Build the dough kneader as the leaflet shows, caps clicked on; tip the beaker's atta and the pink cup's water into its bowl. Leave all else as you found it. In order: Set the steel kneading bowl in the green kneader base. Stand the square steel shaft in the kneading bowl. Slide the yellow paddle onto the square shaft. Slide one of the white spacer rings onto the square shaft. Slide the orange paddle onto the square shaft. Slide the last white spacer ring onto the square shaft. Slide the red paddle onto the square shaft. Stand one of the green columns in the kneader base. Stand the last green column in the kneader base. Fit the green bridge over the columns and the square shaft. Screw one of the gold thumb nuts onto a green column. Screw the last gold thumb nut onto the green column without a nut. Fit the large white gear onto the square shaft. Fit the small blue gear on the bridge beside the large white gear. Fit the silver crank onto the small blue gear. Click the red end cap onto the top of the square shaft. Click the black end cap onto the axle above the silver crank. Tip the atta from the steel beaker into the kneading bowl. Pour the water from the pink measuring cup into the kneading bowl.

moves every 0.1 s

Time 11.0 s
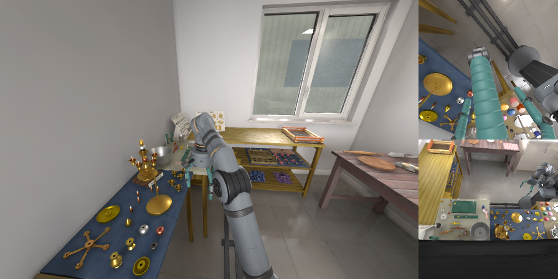C523 R500615374500600500599500490128e521570327 E506522

hold
R500499500
R500495500e500495500
R500489500e500488500
R500484500e500483500
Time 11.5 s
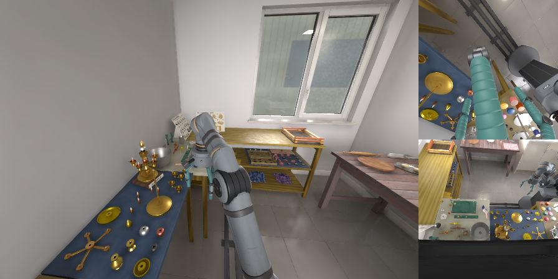C523 R501615374500600500599500490128e521570327 E506522

R500480500e499482501
R499476500e497483504
R499475500e496484505
R500477501e496484504
R501479501e498481502
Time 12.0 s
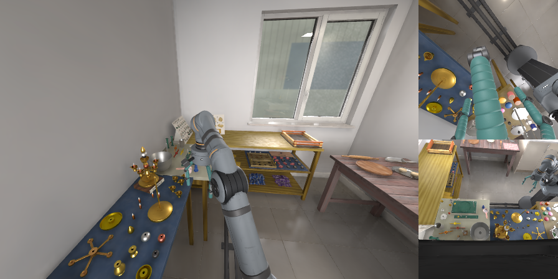C523 R501613374500600500599500490128e520573328 E506522

R500479500e500480500
R500479500e500479500
R500480500e501478499
R500480500e501478499
R500479500e500480500
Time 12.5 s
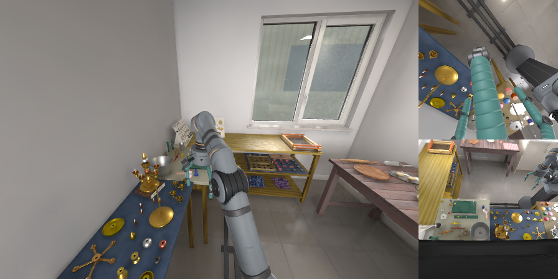C523 R501614374500600500599500490128e520573328 E506522

R500480500e500479500
R500480500e500479500
R500479500e500480500
R500479500e500480500
R500480500e500480500
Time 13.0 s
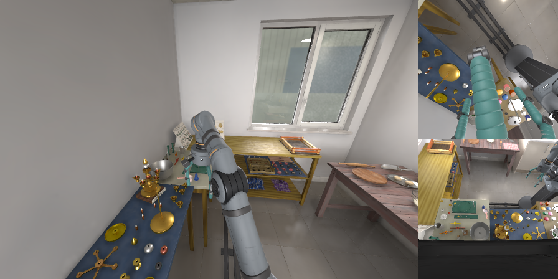C523 R501613374500600500599500490128e520573328 E506522

R500480500e499480501
R500480500e499480501
R499481500e501480500
R500481500e501480500
R500481500e500479499
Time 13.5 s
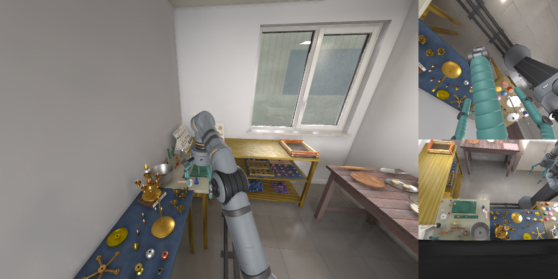C523 R500614374500600500599500490128e520573328 E506522

R500483501e503477497
R500488501e505477495
R501493500e503486496
R500498500
hold
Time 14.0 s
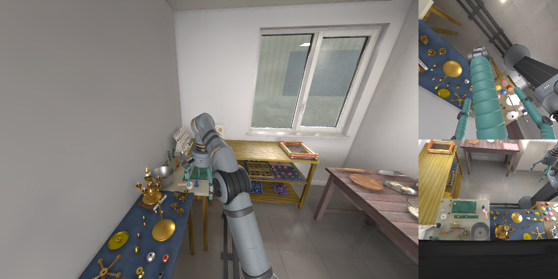C523 R500615374500600500599500489128e521570327 E506522

hold
hold
hold
R501500500
R504501500500499500500
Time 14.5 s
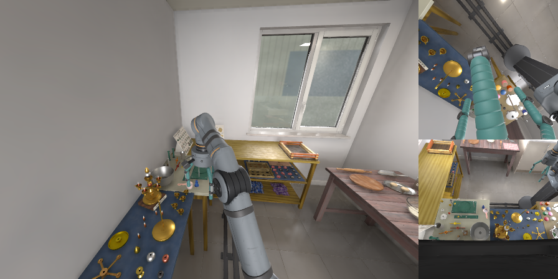C523 R501615374500600500599500490128e521570327 E506522

R511502500500496499500
R520503501499494498500
R528505501499492497500e520495498
R535507500499490497500e528493495
R541509498498488497500e532491491
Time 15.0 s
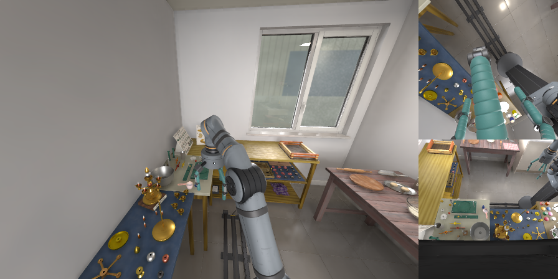C523 R515618374505600499600495505128e530567325 E506522

R545511494498487498500e535489488
R546514491498486498500e538489483
R548516487498485499500e540490480
R548517483498485500500e541490476
R547519478499485501500e541490472
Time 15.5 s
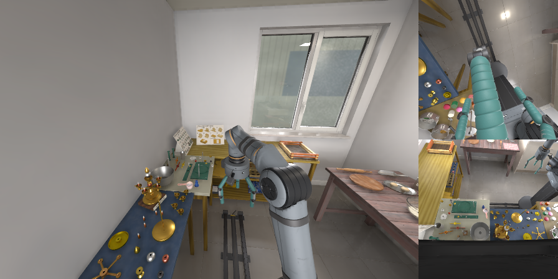C523 R538626369508600498595493530128e551561315 E506522

R544520473499486501500e540491468
R541521469499487502500e538492467
R537521467499488503500e534493466
R532521466499490503500e530494466
R527520467500491502500e526496467
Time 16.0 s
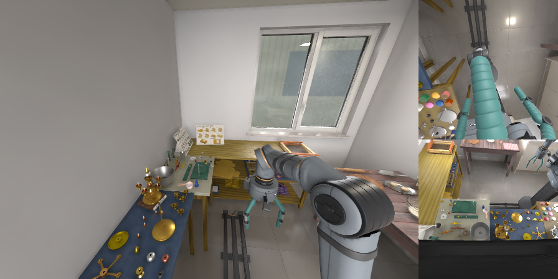C523 R560639351504600499584497554128e571557297 E506522

R522518468500492502500e523497469
R517515471500494503500
R513512476500496502500
R510509482500497501500
R505505489
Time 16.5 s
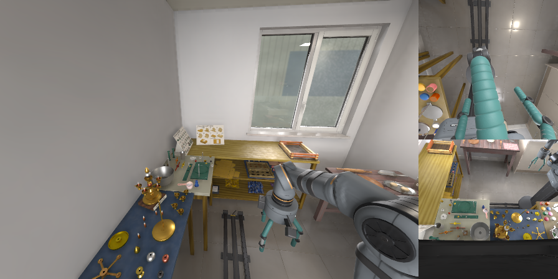C523 R568646338501600501579499562128e580555282 E506522

R502502495
R501501499
hold
hold
hold
hold
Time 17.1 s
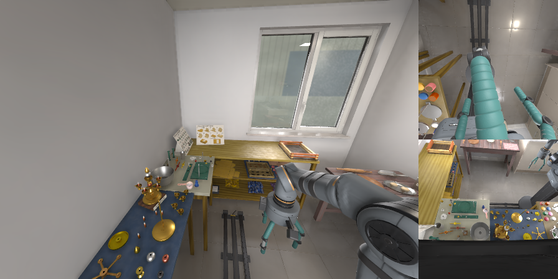C523 R569646337501600500579500561128e580555281 E506522

B503500502
B506500505
B508500508
B510500510
B514500512
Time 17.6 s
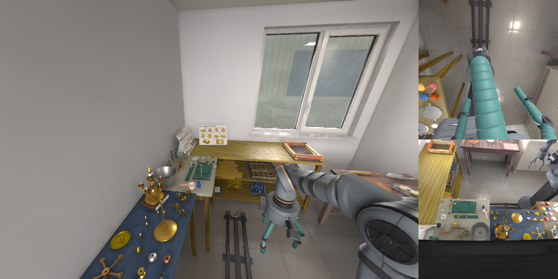C523 R569646337501600500579499561128e580555281 E506522

B517500515
B519499517
B522499519
R500500500500500501500 B525499521
B527498524
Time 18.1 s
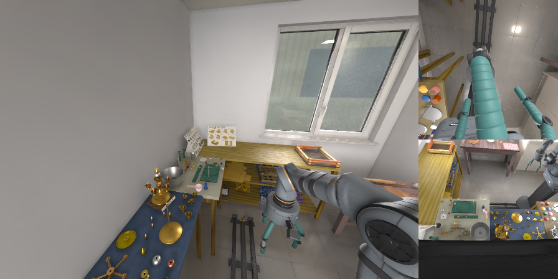C523 R569646337500600500579500561128e580555280 E506522

B530498526
B533497527
B537495529
B540494532
B542493534
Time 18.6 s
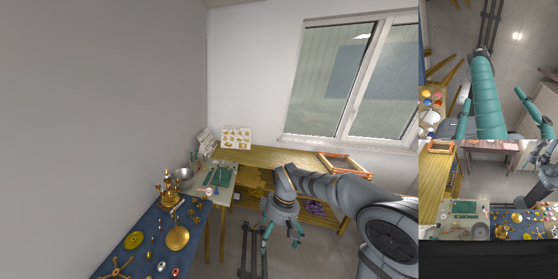C523 R568646337500600500579500561128e580555282 E506522

B544491535
B547489537
B550488539
B553486540
B555482542
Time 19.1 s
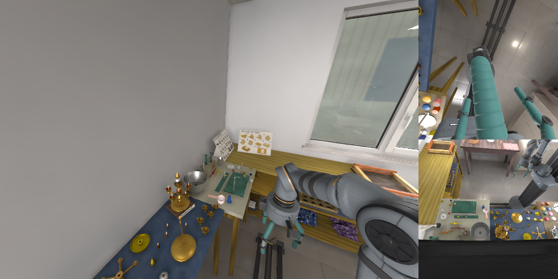C523 R569646337500600500579500561128e580555278 E506522

B556480543
B558478544
B560474545
B561472546
B561469547
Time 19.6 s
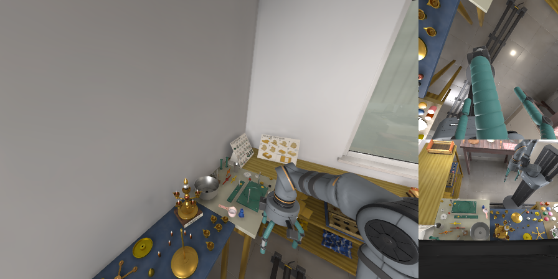C523 R568646337500600500579500561128e579555278 E506522

B562465548
B562463549
B562460549
B560457549
B559454549
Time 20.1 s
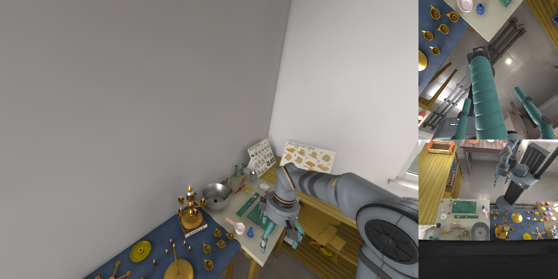C523 R568646337500600500579500561128e578555278 E506522

B558452550
B557449550
B554448550
B552446550
B548444549
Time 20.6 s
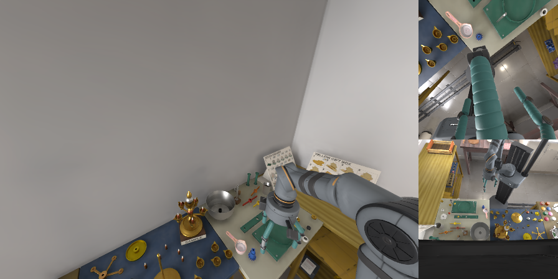C523 R569646337500600500579500561128e580555281 E506522

B546443549
B544443548
B541442548
B537443547
B533443546
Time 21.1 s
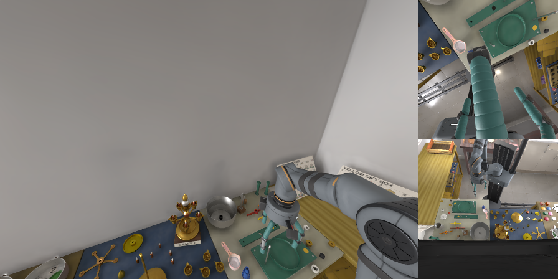C523 R568646337500600500579500561128e577555280 E506522

B531443545
B528445544
B525445543
B522447542
B519450540
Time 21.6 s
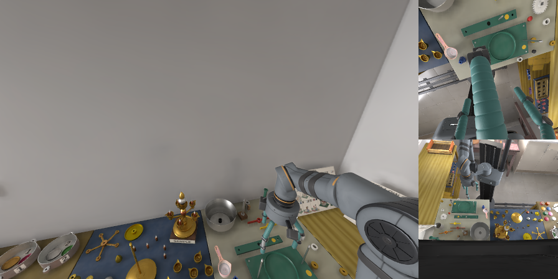C523 R568646337500600500579500561128e580555281 E506522

B517452539
B515454537
B512456535
B510459533
B509461532
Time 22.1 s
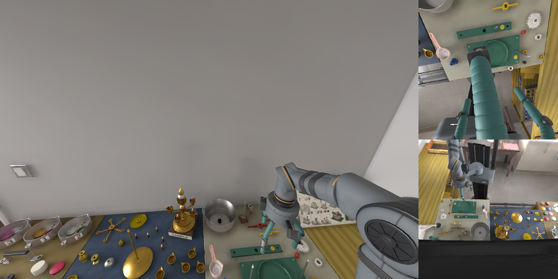C523 R568646337500600500579500561128e578555281 E506522

B507464530
B505467528
B504470526
B504473524
B503475522
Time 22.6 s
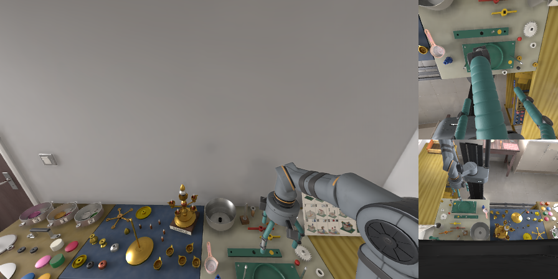C523 R568646337500600500579500561128e579555281 E506522

B502478519
B501481517
B501484515
B501487512
B500489510
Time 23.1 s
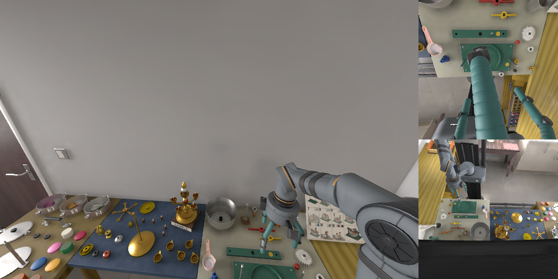C523 R568646337500600500579500561128e580555281 E506522

B500492507
B500495505
B500497503
hold
hold
hold
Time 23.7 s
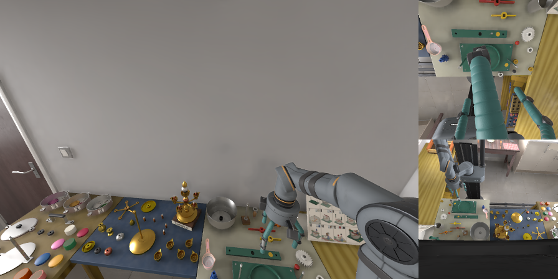C523 R568646337500600500579500561128e580555281 E506522

E493508
E475532
E449564
E427593
E415608
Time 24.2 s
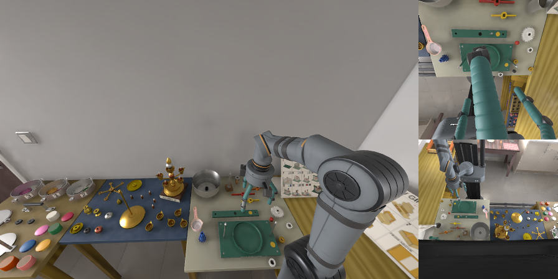C535 R548640346500600500567500574128e569550294 E496535

E418604
E437580
hold
hold
hold
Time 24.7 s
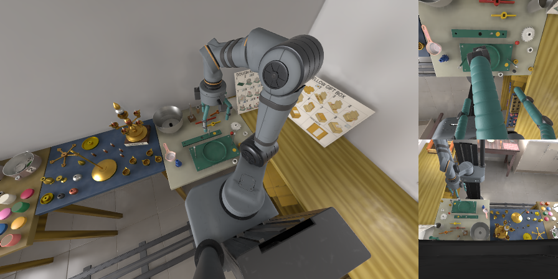C558 R509631357500600500541500591128e545540313 E478557

hold
hold
hold
hold
R494503504500500500460
R487507509500500500460
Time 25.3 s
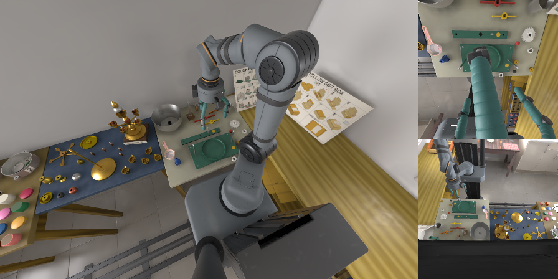C558 R506631358500600500541500591125e543540315 E478558

R477512516501501500460
R467517522501501501460
R460521527501501501460
R456523530502501501460
R455523531502501501460
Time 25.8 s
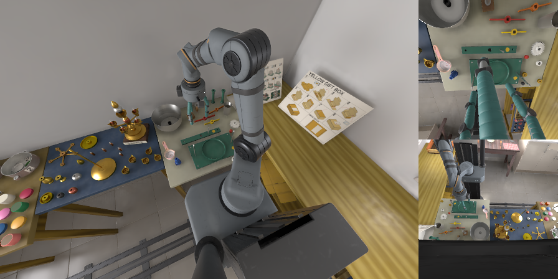C558 R489641370499600501543500590088e526544329 E478558

R455523531502501501467
R455523531
R455523531502500502500
R455523531503501502500
R455523531
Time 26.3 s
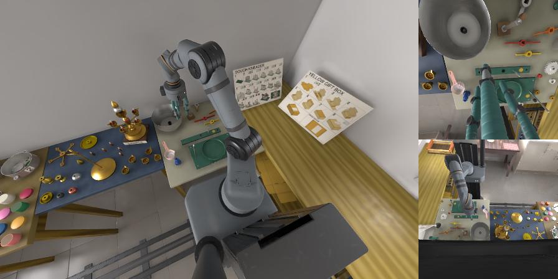C558 R463655388498600502544499590055e504557345 E478558

R455523531502501502500
R454523531502501502500
R455522531503501502500
R457521529
R464518525
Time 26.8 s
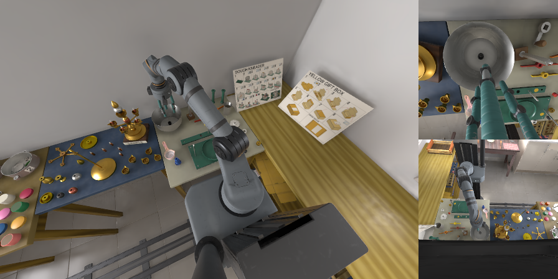C558 R439667404497600504546498589055e482578357 E478558

R472514520502500501500
R482508514
R491504508
hold
R499500501501501501500
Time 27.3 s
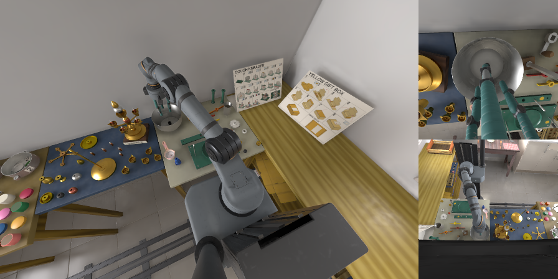C558 R433670409497600505546497589055e473590360 E478558

hold
hold
R501505500
R502511500
R502518500
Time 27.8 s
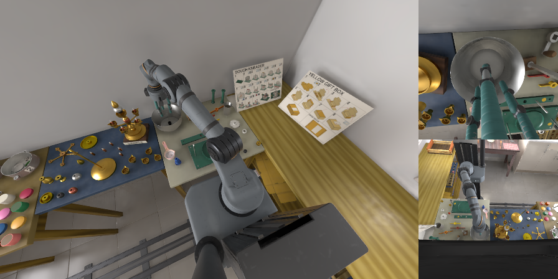C558 R433673409496600506547497588055e474590360 E478558

R501524500
R501528500
R501530501
R500530501
R499529501
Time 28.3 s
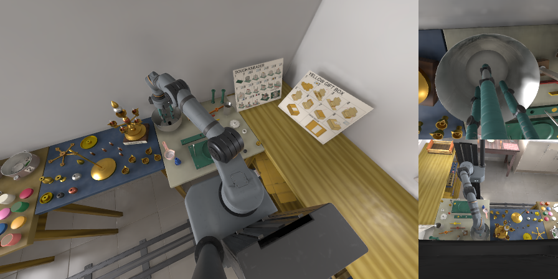C558 R434688409496600506547497588055e473598361 E478558

R499528501e499519502
R499527500e500519501
R500522500e501517501
R500517501
R500511501
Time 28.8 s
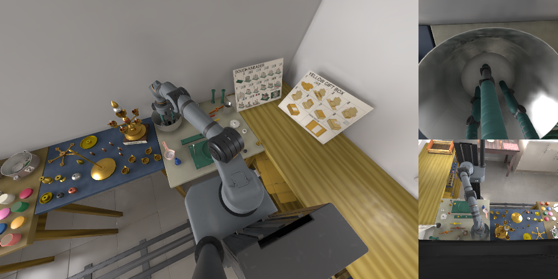C558 R433701409496600506547497588055e473607362 E478558

R500506501501500500460
R500502500500500500460
R500500500500500500460
R500501500500500500465
R499500500
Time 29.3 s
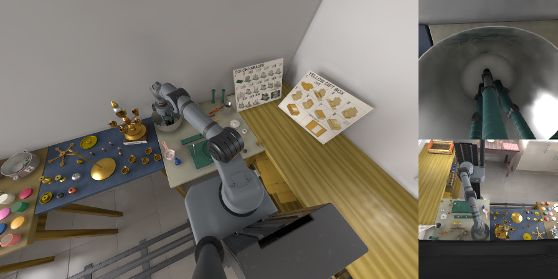C558 R433702409496600506547496588027e472608362 E478558

hold
hold
hold
hold
R500496500
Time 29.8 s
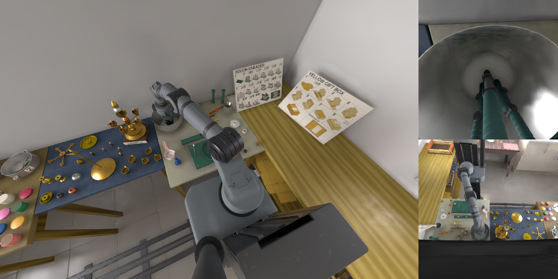C558 R433702409496600506547497588025e473608362 E478558

R502492499
R508485494
R517480488
R528475481
R537475475
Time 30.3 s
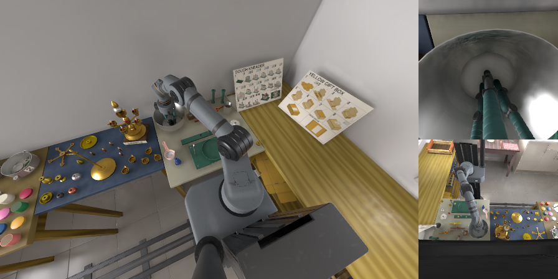C558 R442693403496600507547496588024e480594360 E478558

R542476471
R544477469
R544477469
R544477469
R544478470
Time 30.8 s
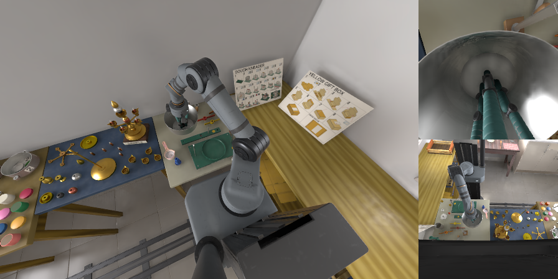C558 R466681386495600507547496588024e500571351 E478558

R545478470
R544478469
R544479469
R544481470
R545484470
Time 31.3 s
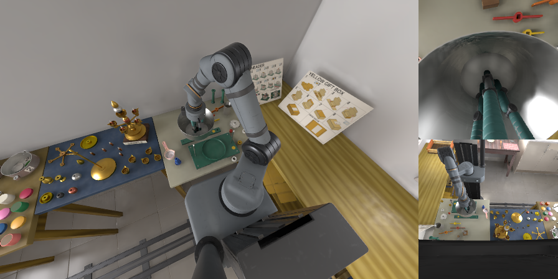C558 R490670370495600507547496588024e520555337 E478558

R546491469
R545499469
R540509472
R533518477
R522527485e503511504
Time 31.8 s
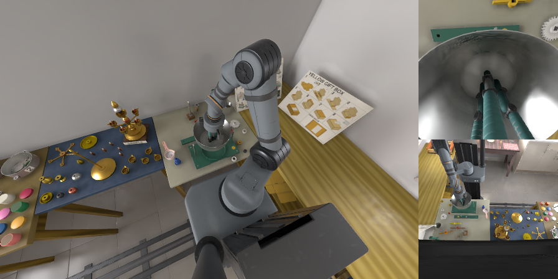C558 R511675355496600507547496588022e534549328 E478558

R513532492e492518513
R506531496e488518516
R501525499
R499515500
R500507500
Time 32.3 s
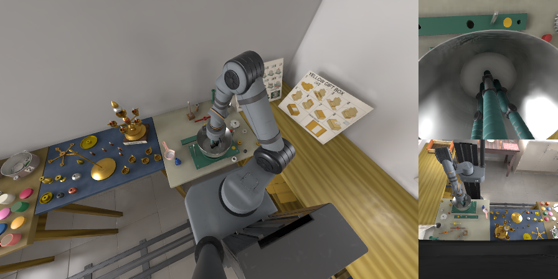C558 R513688354496600506547497588022e529558335 E478558

hold
hold
hold
R500502499499500500500
R500505499498499499500
R501508499498499499500
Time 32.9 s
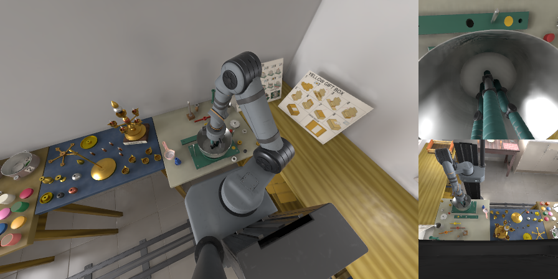C558 R513690354496600504546498589022e527560337 E478558

R501510499498500499500
R501511499498500499500
R500510500
R500509500499500500500
R500508499
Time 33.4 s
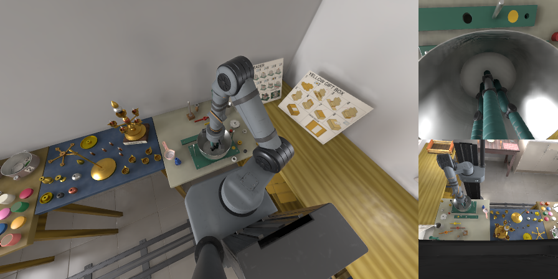C558 R514696353498600501546500589022e525565341 E478558

R500506500
R500505500
R500503500
R500501500
hold
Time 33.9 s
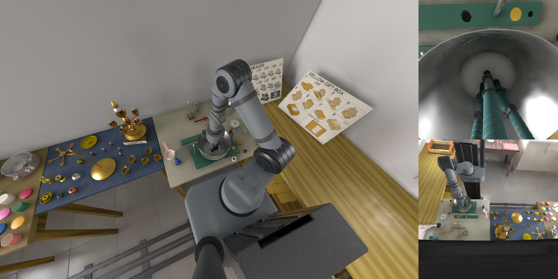C558 R513699354498600501546500589022e524568342 E478558

hold
R500502500500500500514
hold
hold
hold
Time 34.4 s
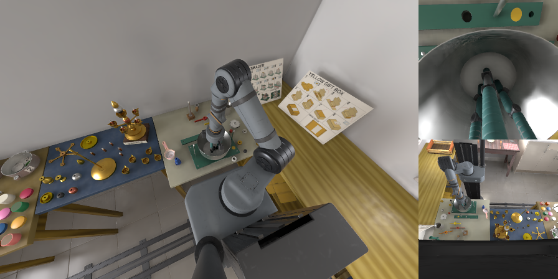C558 R513699354498600501546500589036e524568342 E478558

hold
hold
R500499499
R500496499
R499488502500501500508
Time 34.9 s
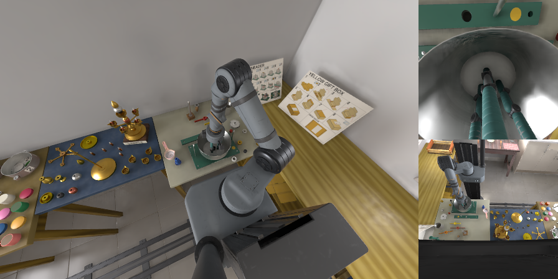C558 R514698353498600501546500589036e524567341 E478558

R497477505
R494466510
R491457515
R488454521
R484456526500501500500
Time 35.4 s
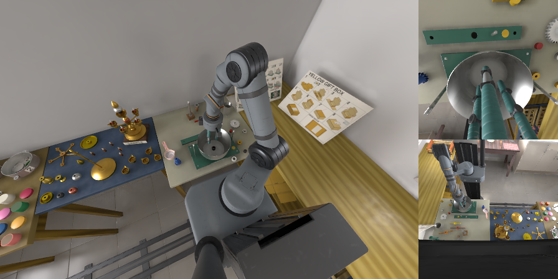C558 R510679360498600501547500588045e530554336 E478558

R480463533
R476471540500501499500
R473480545500501499500
R471485548501501499500
R471488550501502500500
